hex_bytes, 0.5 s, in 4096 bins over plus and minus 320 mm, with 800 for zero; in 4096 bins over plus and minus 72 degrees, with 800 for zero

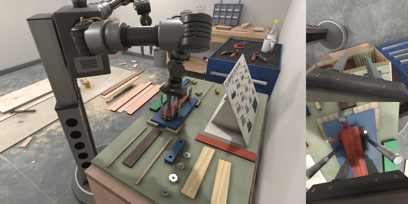R 98 519 763, 0 100 0, -84 0 54, 44. L -50 385 1223, 0 100 0, 88 0 47, 53. Base. Camera 600, -1 54 84, 100 2 0

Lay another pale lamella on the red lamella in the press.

7FF7F97C67F68098007F9800800800800800800845800800800
